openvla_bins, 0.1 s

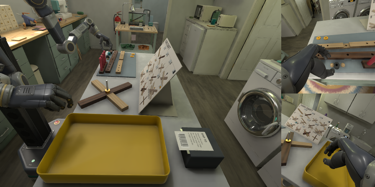R -258 39 469, 32 51 80, 91 -41 -11, 12, tips 15 33 124, 24 60 126, 6 60 125, -10 40 66, -21 39 60. L -290 -378 1173, 11 98 17, -93 16 -32, 40, tips 15 -19 124, 23 -74 125, 6 -74 125, -10 -41 66, -21 -39 59. Base. Camera 1276, 6 -81 -58

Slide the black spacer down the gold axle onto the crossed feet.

128 128 128 128 128 128 33 128 128 128 128 128 128 128 128 128 128 128 128 128 128 128 129 132 128 128 128 128 107 128 128 128 128 128 128 128 128 128 128 128 128 128 128 128 128 128 128
